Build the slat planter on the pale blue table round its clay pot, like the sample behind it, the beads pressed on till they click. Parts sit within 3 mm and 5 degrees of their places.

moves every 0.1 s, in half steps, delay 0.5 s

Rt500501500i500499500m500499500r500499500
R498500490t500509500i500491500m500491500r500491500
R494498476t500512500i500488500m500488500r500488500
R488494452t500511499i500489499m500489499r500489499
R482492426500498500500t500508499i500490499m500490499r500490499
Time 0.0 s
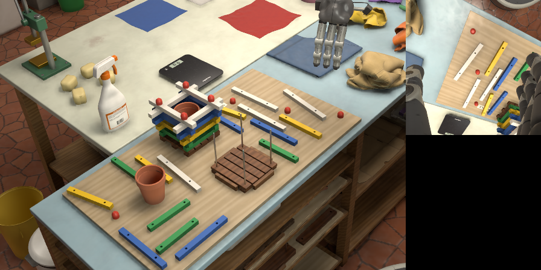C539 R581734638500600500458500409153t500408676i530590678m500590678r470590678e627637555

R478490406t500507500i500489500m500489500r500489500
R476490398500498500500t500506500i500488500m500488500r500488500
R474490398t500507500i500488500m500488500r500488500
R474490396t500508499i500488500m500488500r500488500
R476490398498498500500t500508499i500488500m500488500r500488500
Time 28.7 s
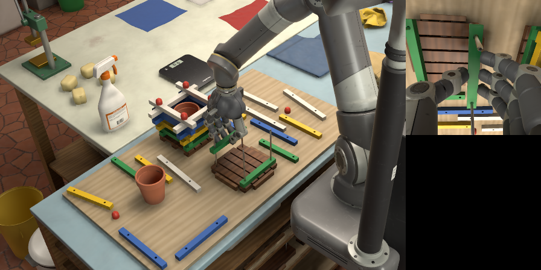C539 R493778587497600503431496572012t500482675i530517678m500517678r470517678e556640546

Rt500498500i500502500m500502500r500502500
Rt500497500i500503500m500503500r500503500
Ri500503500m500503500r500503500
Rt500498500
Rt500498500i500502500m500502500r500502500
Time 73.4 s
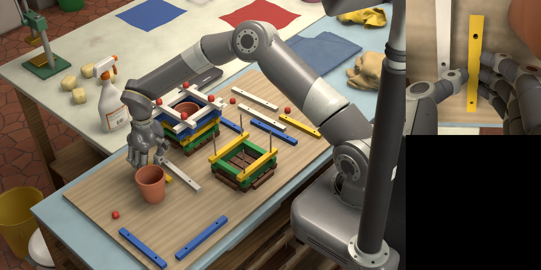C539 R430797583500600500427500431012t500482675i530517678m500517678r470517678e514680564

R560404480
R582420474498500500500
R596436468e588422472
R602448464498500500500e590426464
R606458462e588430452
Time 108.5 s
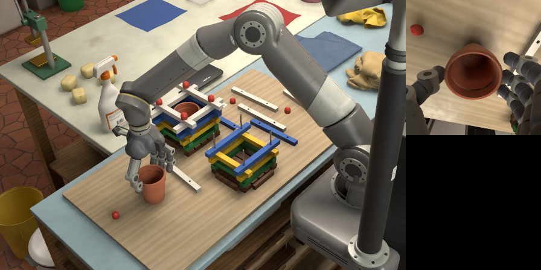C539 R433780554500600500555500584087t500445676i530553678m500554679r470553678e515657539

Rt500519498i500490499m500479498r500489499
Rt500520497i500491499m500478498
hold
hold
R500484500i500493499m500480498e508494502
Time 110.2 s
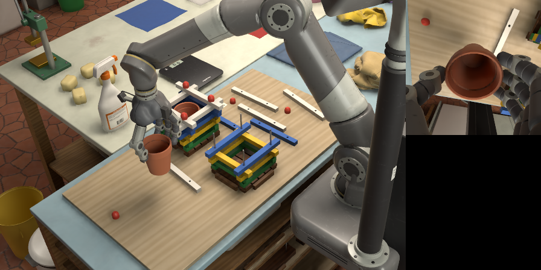C539 R445748558499600500560500580084t500446676i530543678m500553678r470544678e536640531

R608486536498508498500
R608502536498508498500
R604520534500508498500
R586546526500508498500
R564564518500506498500
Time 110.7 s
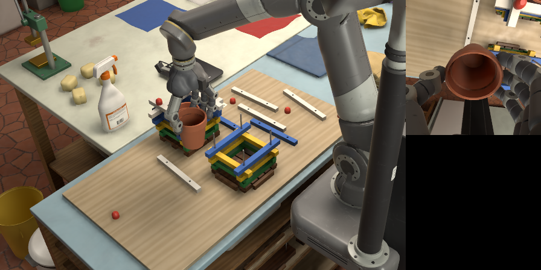C539 R473736567499600501566500576084t500446676i530543678m500553678r470544678e555631518

R536560512500504498500
R514542504
R502518500
R500504500
hold
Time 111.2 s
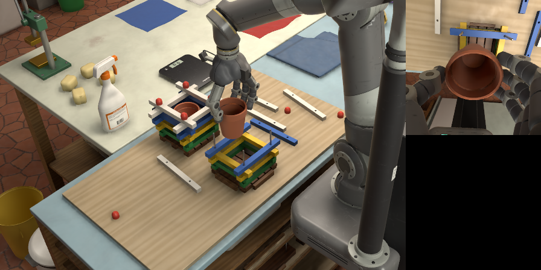C539 R498740575499600500571501571084t500446676i530543678m500553678r470545678e562629513

R500498500
R500500500
R500516500
R500536500
R500558500
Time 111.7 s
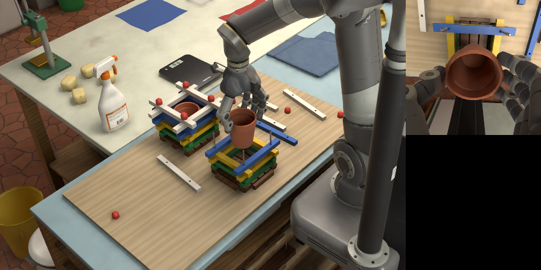C539 R503750577500600500572500570084t500446676i530543678m500553678r470545678e561629516

R500572498
R500574498
R500566500e482516546
R500546500
R502526500t500516498i500495499m500485499r500494499
R500510498t500505500i500498500m500495500r500498500
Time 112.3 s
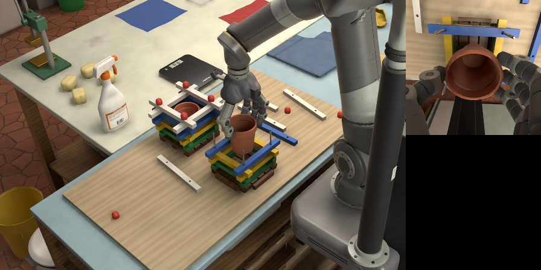C539 R503758577500600500572500570084t500446676i530543678m500553678r470545678e559631520

Rt500499500i500501500m500501500r500501500
Rt500498500i500502500m500502500r500502500
R502500500t500497500i500504500m500503500r500504500
Rt500497500i500505500m500504500r500505500
Rt500491500i500515500m500509500r500514500
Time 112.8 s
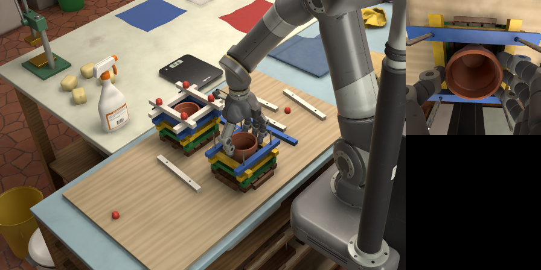C539 R503774577500600500572500570084t500446676i530543678m500553678r470545678e554634531

Rt500493500m500506500
Rt500497500i500510500m500502500
hold
hold
hold
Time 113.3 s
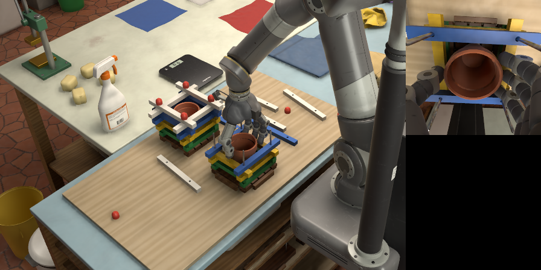C539 R503774577500600500572500570092t500442676i530548678m500557678r470549678e554634531

R500484500
R500462500t500507500i500495500m500497500r500495500
R500432502t500515500i500488500m500489500r500488500
R498410508498500502500t500513500i500488500m500489500r500487500
R490404534494500504500t500508500i500488500m500489500r500488500
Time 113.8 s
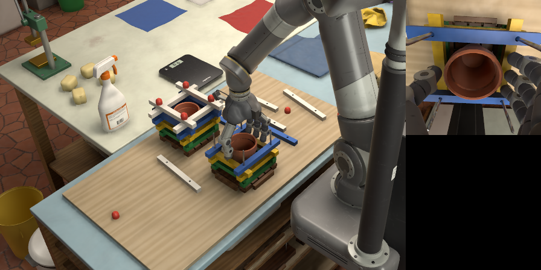C539 R503774577500600500572500570101t500437676i530560678m500561678r470560678e554634531

R482414562492502506500t500505500i500488500m500488500r500488500
R476436588492502508500t500511500i500488500m500488500r500488500
R472458600492500508500t500511500i500488500m500488500r500488500
R470476610492500508500t500512500i500488500m500488500r500488500
R468492612492500508500t500512500i500488500m500487500r500488500
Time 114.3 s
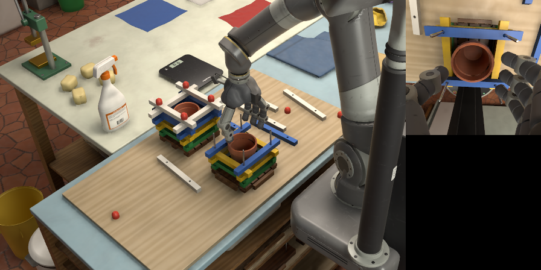C539 R502755580498600499572502570078t500450676i530548678m500550678r470547678e559631521

R468506612492500508500t500512500i500490500m500487500r500490500
R470520610494500508500t500512500i500495500m500494500r500495500e480562602
R472536606494502510500t500506500i500496500m500495500r500497500
R472550600494502510500t500501500i500499500m500498500r500499500
R474566592494500510500t500505498i500496499m500495498r500496499
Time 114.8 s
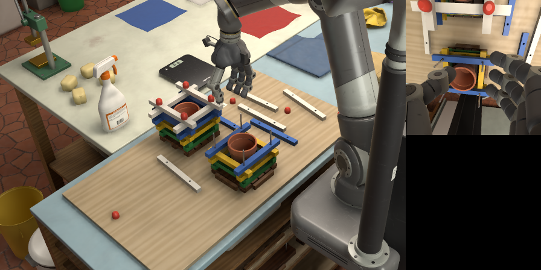C539 R495744604492599492572512569049t500462676i530531678m500534678r470531678e556635535

R476580582494500510500t500501500i500499500m500499500r500500501
R482592566494502510500t500506498i500498499m500497499r500498499
R486600552496502508500t500510497i500496499m500495499r500496499
R490604536496502508500t500500501i500501500m500501500r500501500
R494600522496500508500i500502501r500502501
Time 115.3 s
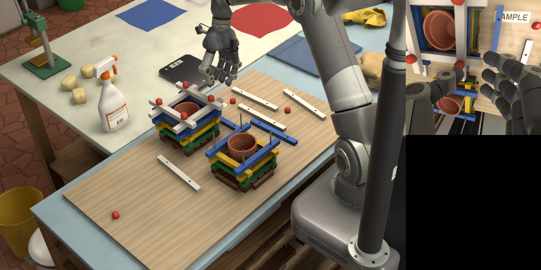C539 R485755635483597483570524567027t500473676i530523678m500523678r470523678e547659567

R498576512498500506500t500495502
R500548504
R498522498
R500508498
hold
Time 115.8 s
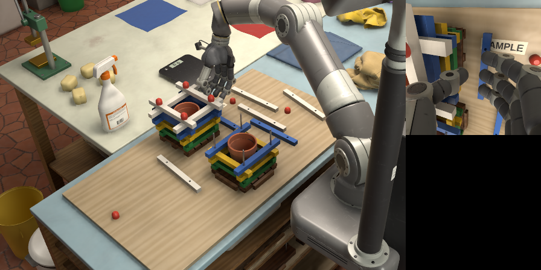C539 R481781648477594476569533565020t500478675i530522677m500521677r470522678e543684583

hold
R498516500
R498534500
R498538498
R500530500
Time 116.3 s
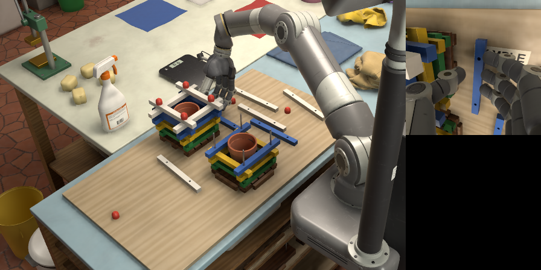C539 R481788649475594476568534564024t500475676i530522678m500523678r470523678e544687585

R500518500
R502508500
R506502504508500492500e498490496
R510502510514500486500
R512502512516500482500
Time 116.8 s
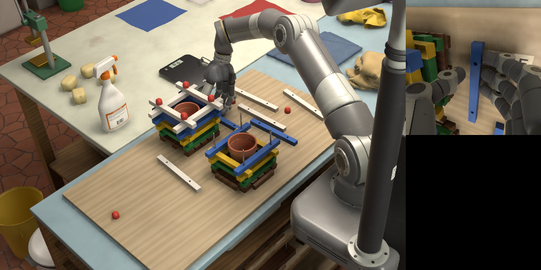C539 R481795649475594476568534565024t500475676i530522678m500523678r470523678e543690586

R514504512518500482500
R514506512518500482500
R518508514516500480500t500503499
R520512516514500482500t500506499
R520514516514500484500t500507499
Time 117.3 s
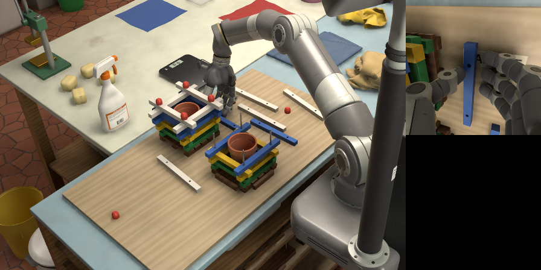C539 R483797650484597484571523567026t500474676i530522678m500523678r470522678e540688584

R512510510t500506499
R498500500t500502500
R498500498
R498500498
Rt500499500
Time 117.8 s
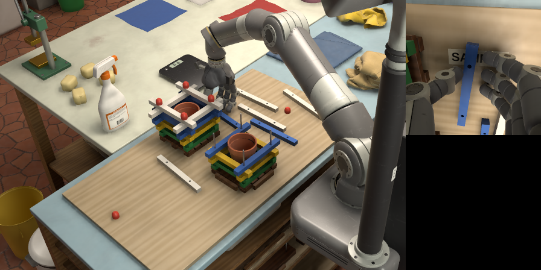C539 R487797654497600497573504569026t500473676i530523678m500523678r470523678e535684580

Rt500504500i500496500m500497500r500496500
Rt500505500i500495500m500496500r500495500
Ri500495500m500496500r500494500
Rt500499500i500500499m500496501r500494500
Ri500502500m500496501r500495500
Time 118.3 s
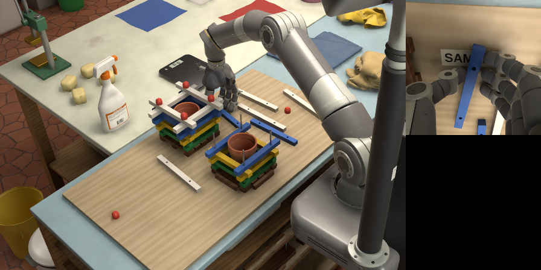C539 R487798654500600500573500569023t500476676i530523678m500523678r470523678e533684579

Rm500495500r500499500
Rt500511497i500494499m500497498r500496498
Rt500521492i500489497m500493496r500491496
Rt500527488i500486495m500490495r500488495
Rt500524489m500488495r500488495
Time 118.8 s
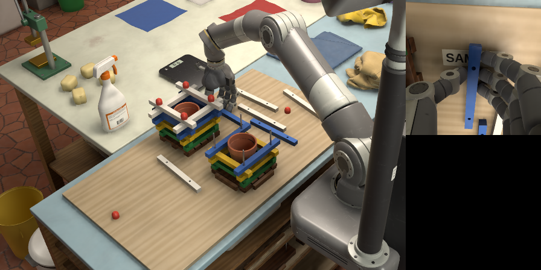C539 R487798654500600500573500569017t500478676i530520678m500518678r470517679e533684579

Ri500487495r500487495
hold
hold
R500482500
R500460498
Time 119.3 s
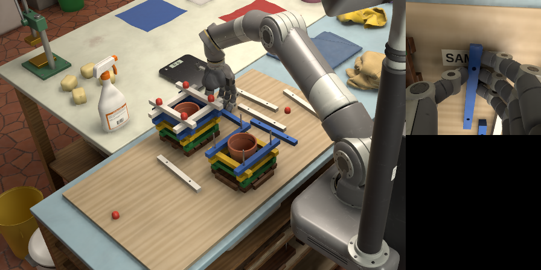C539 R487798654500600500573500569012t500481675i530518678m500517678r470515678e533684579

R502428494502498498500
R506406486
R510394468500498498500
R518400450500498496500
R524410432502498496500
R530424418502496498500
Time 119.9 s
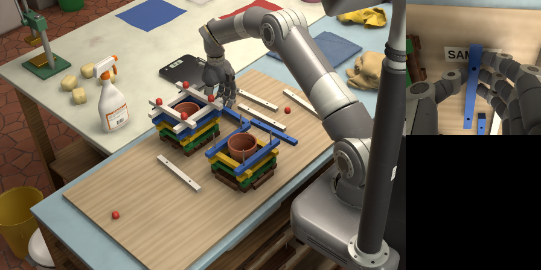C539 R487789654500600501572499569012t500481675i530518678m500517678r470515678e534679576

R536438406500498498500e540416424
R538452400500498496500e540426422
R538464394500498496500
R538474390500498496500
R538484394500498496500
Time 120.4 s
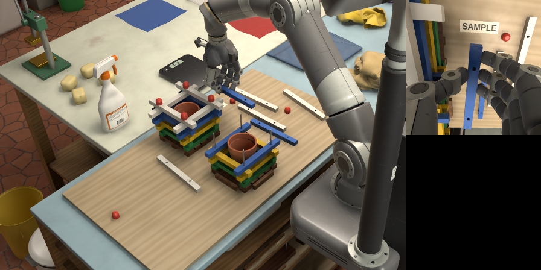C539 R493763638502600503571497571012t500481675i530518678m500517678r470515678e541655560

R536496402
R528504426498498498500
R518508456
R508508480
hold
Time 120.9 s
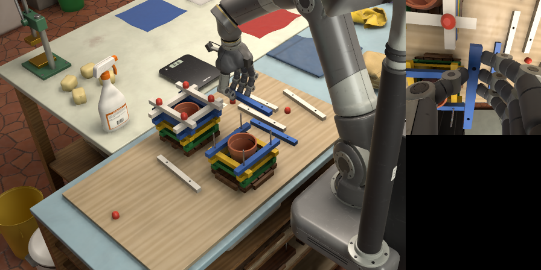C539 R502754612503600505569494572012t500481675i530518678m500517678r470515678e550639541

hold
hold
R494502494
R488502488
R488504488
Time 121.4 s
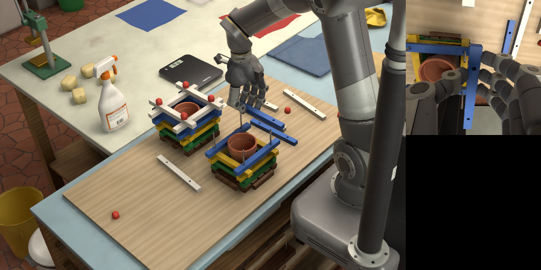C539 R508755598504600505569493573012t500481675i530518678m500517678r470515678e555633528

R490504492
R494506496
R498508498
R500514500
R500522500
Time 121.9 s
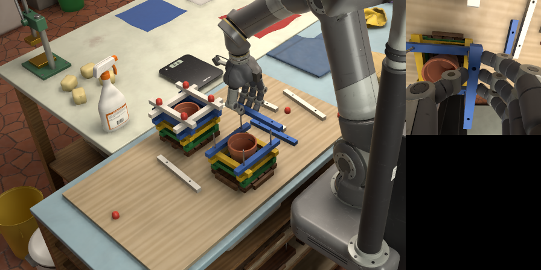C539 R506756596505600505569493572012t500481675i530518678m500517678r470515678e555633528

R500540500
R500556500
R500554500
R502538500t500517493i500490496m500491497r500490496
R502518500t500506498i500496499m500497499r500496499
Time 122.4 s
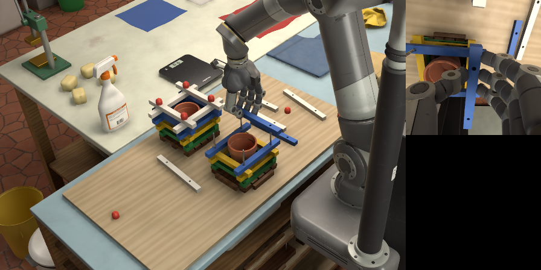C539 R505758596505600505569493572012t500481675i530518678m500517678r470515678e554634529

Rt500499500i500501500m500501500r500501500
R500500500t500498500i500502500m500502500r500502500
Rt500497500i500503500m500503500r500503500
Rt500497500i500504500m500504500r500503500
Ri500503500m500503500
